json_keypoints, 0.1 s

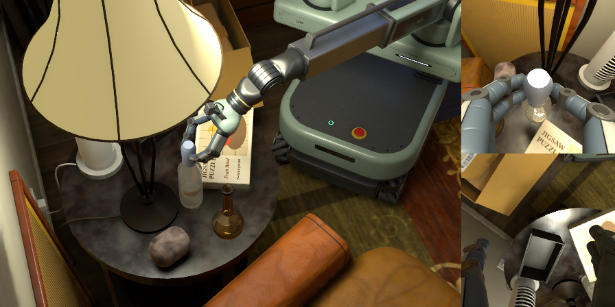R 521 -422 789, 0 0 -100, 0 100 0, 126, tips 0 -75 146, 12 74 147, -12 74 147. L 823 -211 806, 67 -45 -59, -56 -83 0, 28, tips 0 23 145, 12 -23 146, -12 -22 146. Camera 1704 341 2279, -51 -26 -82, -44 90 -1
{"right": {"points": [520.2, -422.4, 909.0, 520.7, -495.4, 788.9, 520.5, -349.3, 789.0], "thumb": [0.0, -74.9, 145.6], "index": [11.5, 73.6, 146.7], "middle": [-11.5, 73.6, 146.7]}, "left": {"points": [742.7, -157.0, 877.4, 809.2, -231.0, 806.3, 835.9, -191.6, 806.1], "thumb": [0.0, 22.6, 144.9], "index": [11.5, -22.5, 146.2], "middle": [-11.5, -21.6, 146.2]}}

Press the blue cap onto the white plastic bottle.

{"right": {"points": [520.2, -422.3, 908.8, 520.7, -495.4, 788.8, 520.5, -349.3, 788.7]}, "left": {"points": [742.0, -156.9, 876.1, 812.3, -225.4, 804.9, 831.4, -197.1, 804.8], "thumb": [0.0, 19.7, 143.9], "index": [11.5, -20.5, 145.7], "middle": [-11.5, -19.6, 145.7]}}
